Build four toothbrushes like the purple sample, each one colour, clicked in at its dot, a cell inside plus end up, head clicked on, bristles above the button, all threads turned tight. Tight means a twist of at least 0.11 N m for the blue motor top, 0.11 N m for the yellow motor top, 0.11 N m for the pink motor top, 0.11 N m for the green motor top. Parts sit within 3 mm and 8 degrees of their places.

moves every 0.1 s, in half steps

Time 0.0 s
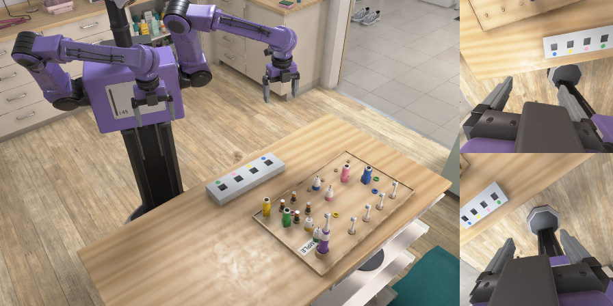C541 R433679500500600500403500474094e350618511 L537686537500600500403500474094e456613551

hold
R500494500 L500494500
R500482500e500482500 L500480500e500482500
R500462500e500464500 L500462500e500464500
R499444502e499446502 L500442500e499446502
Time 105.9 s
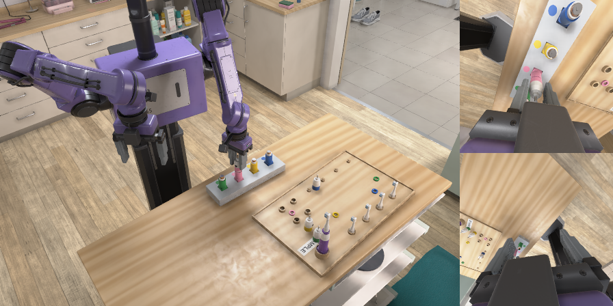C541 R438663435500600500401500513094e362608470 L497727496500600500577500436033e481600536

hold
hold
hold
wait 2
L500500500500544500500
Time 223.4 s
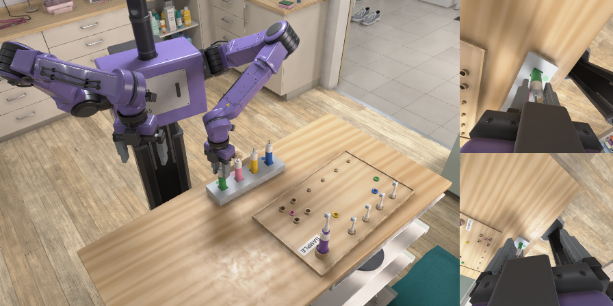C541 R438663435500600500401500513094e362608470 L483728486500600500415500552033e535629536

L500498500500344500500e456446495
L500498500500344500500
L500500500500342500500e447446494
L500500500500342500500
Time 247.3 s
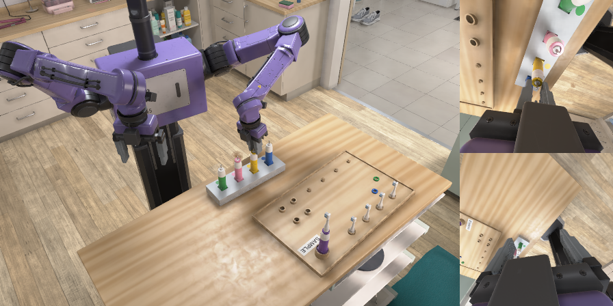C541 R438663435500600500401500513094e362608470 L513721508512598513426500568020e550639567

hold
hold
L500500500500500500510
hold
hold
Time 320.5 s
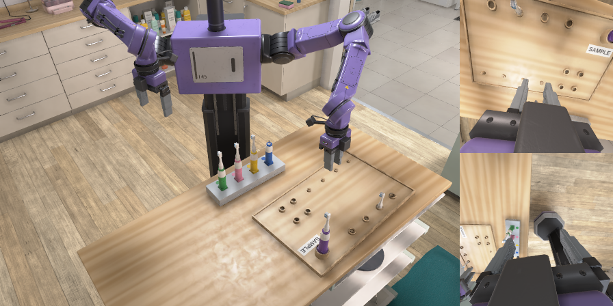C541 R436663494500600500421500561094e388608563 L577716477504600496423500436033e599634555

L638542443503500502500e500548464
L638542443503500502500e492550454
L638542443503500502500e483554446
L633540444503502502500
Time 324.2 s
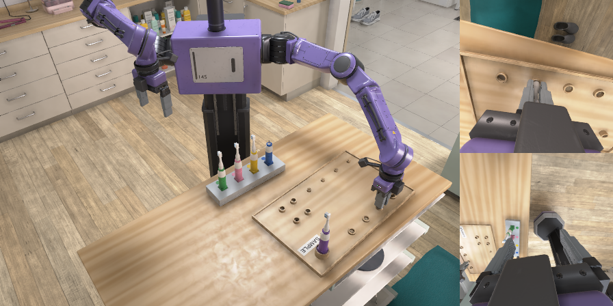C541 R436663494500600500421500561094e388608563 L614744461501600500423500436014e591659536

L447438532
L415440552500502500500
L392446565500504500500
L377452574
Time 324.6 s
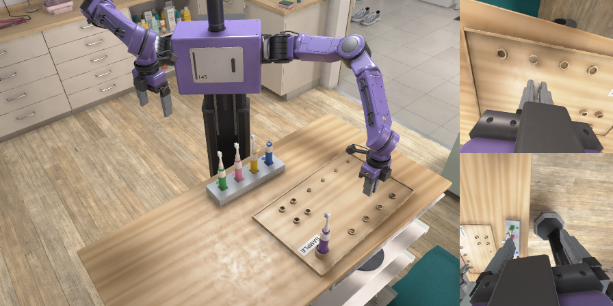C541 R436663494500600500421500561094e388608563 L603736468501600499422500437014e597648544

L369456579502506501500e531448569
L368456580
L368456580503504502500
L368456580502504501500
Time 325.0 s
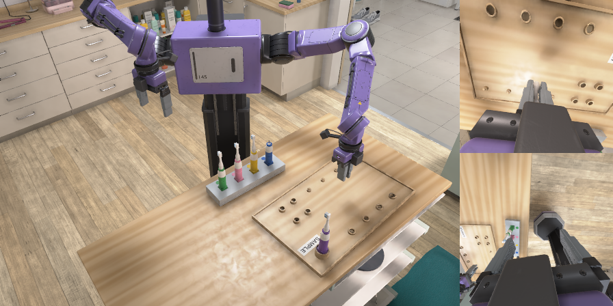C541 R436663494500600500421500561094e388608563 L583729480501600499421500439014e602640554

L367458582502504501500e503462535
L368456580502504501500e497460529
L368456580502504501500e491460521
L369456582502504501500e482456512
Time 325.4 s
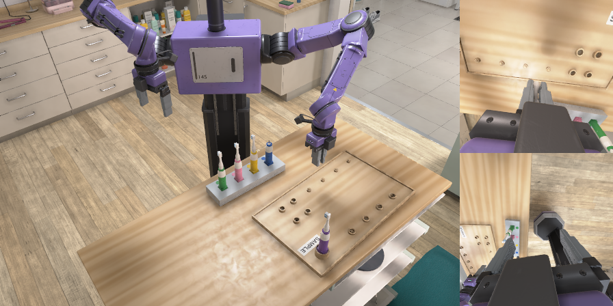C541 R436663494500600500421500561094e388608563 L563722492501600499420500441014e602634559

L369458582502504501500e475450505
L369458582502504501500e467448500
L368456580502504501500e458444494
L368458580502504501500e452442490
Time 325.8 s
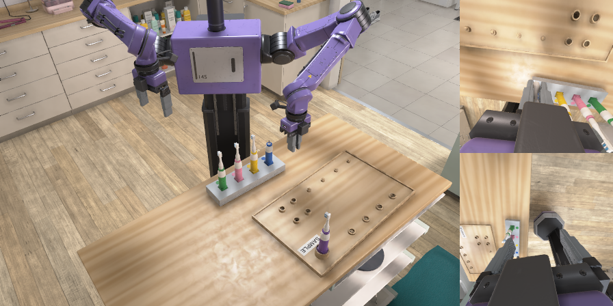C541 R436663494500600500421499561094e388608563 L544716504501600499418500442014e597626560

L374458578502504501500e446442488
L393468568502504501500e449450486
L417480553
L447496532
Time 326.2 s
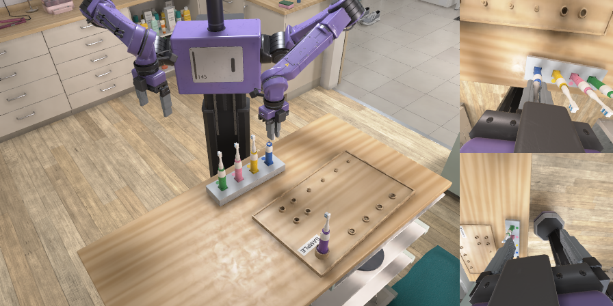C541 R436663494500600500421500561094e388608563 L528711515501600499417500444014e590618558

L473508516
L489510505
L496508502
L499504502
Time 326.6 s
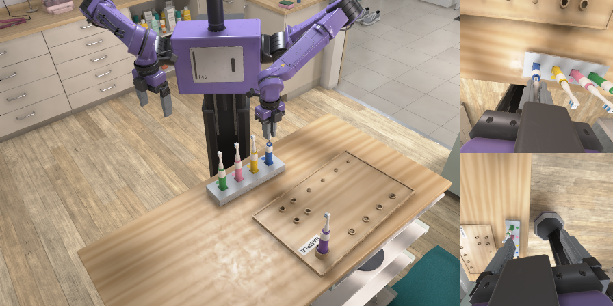C541 R436663494500600500421500561094e388608563 L526712516500600500417500444014e587617556

hold
hold
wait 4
L501500498
L503502499
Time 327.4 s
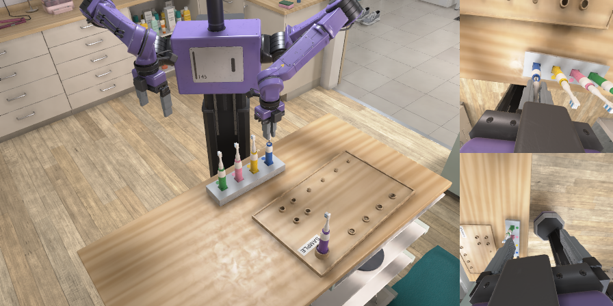C541 R436663494500600500421500561094e388608563 L526712516500600500417500444014e587617556

L503506499
L503508499
L500514500
L500520500
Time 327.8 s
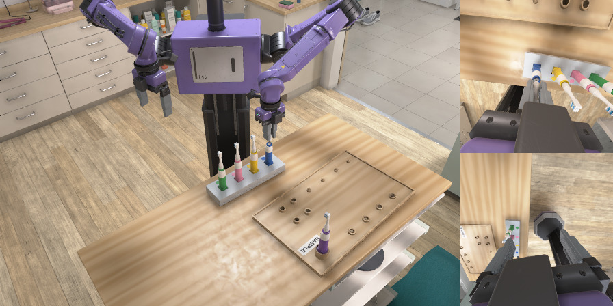C541 R436663494500600500421500561094e388608563 L526714516500600500417500444014e587617556

L500524500
L500526500
L500526500
L500526500
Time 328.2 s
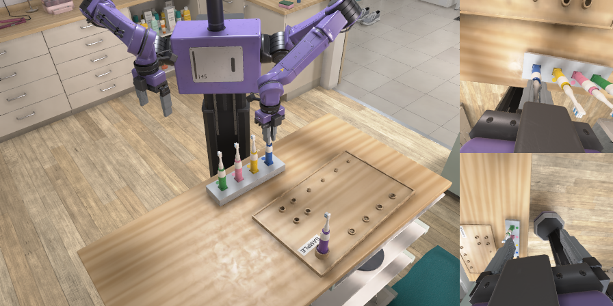C541 R436663495500600500421500561094e388608563 L526716516500600500417500444014e587618554

L500524500e501512488
L500522500e502514489
L502518501e503512492
Le501508491
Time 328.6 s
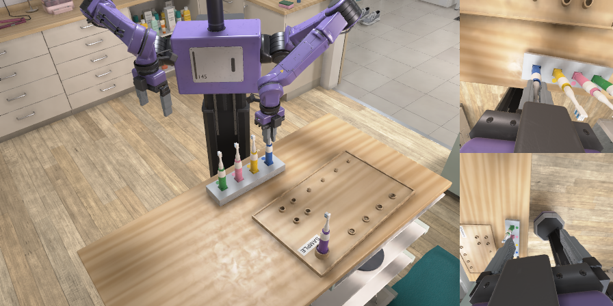C541 R436663495500600500421500561094e388608563 L526717516500600499417500444014e587619553

L502512501
L500506500
L500500500
L500494500
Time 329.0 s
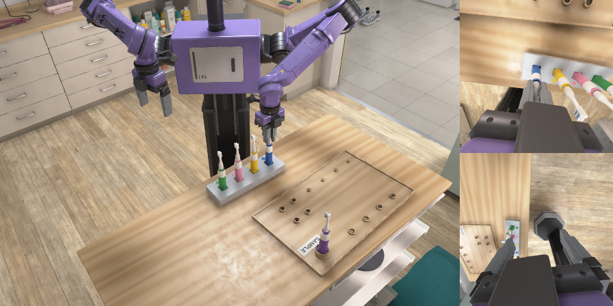C541 R436664494500600500421500561094e388608563 L526718516500600500417500444014e587619553

hold
hold
L500494500
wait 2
L500494500500500500516
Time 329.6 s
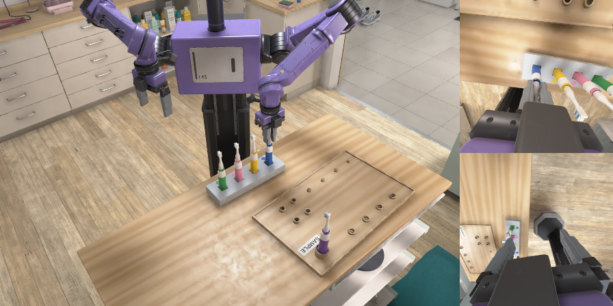C541 R436663494500600500421500561094e388608563 L526717516500600500417500444014e587618554

hold
hold
hold
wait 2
L500464500
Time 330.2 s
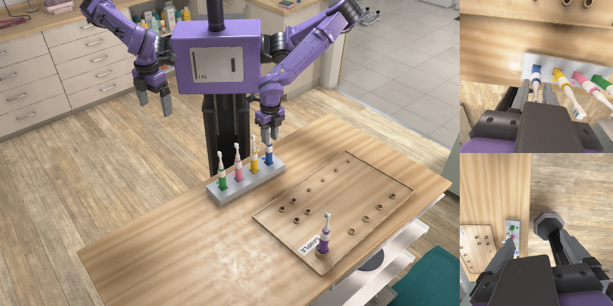C541 R436663494500600500421500561094e388608563 L526717516500600500417500444030e587618554

L500424500e512484539
L499390502e519482555
L499378502500500500520e527496549
L501390503e529508536
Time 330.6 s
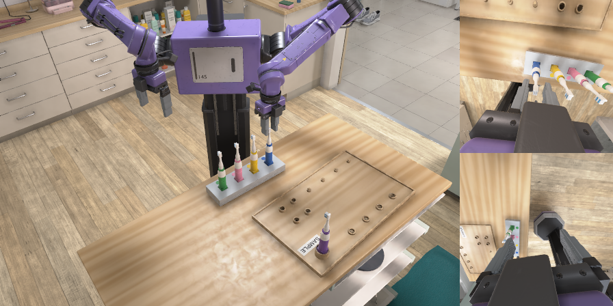C541 R436663494500600500421500561094e388608563 L526704516500600500417500444044e589616560

L500408500e527516520
L500440500
L500466500
hold
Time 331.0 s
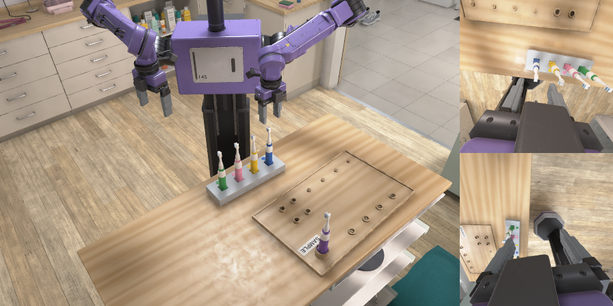C541 R436663494500600500421500561094e388608563 L526692516500600500417500444050e593618563

hold
hold
hold
L492490512e506506499
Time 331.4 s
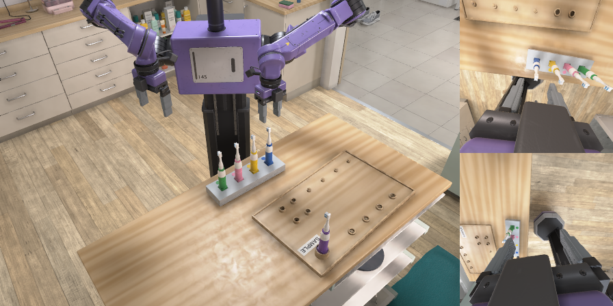C541 R436663494500600500421500561094e388608563 L526692516500600500417500444050e593618563

L481476526e508508498
L461454548e507508497
L447436566e503506495
L449436567e499504494
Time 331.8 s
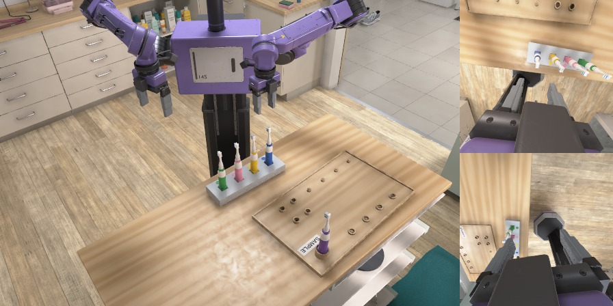C541 R436663494500600500421500561094e388608563 L521685523500600500417500444050e593619563

L456446555e498502492
L473466537e497502493
Le499500494
hold
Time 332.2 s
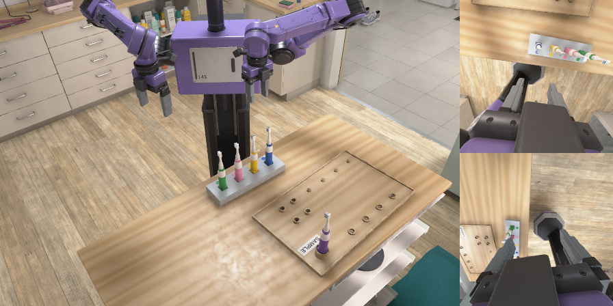C541 R436663494500600500421500561094e388608563 L516679528500600500417500444050e593619562

hold
hold
hold
hold
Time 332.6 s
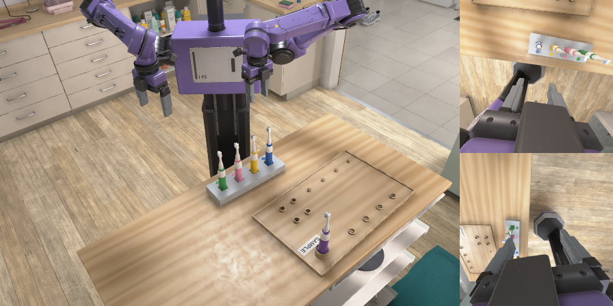C541 R436663494500600500421500561094e388608563 L516679529500600500417500444050e593619562

hold
hold
hold
hold
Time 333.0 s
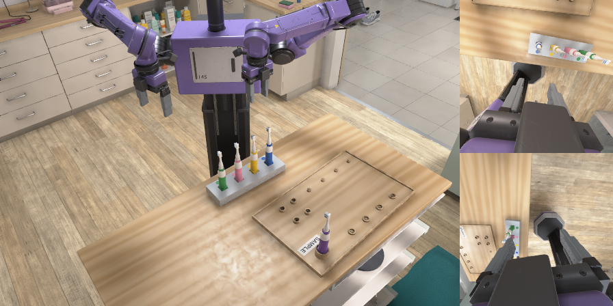C541 R436663494500600500421500561094e388608563 L516679529500600500417500444050e593619562

done
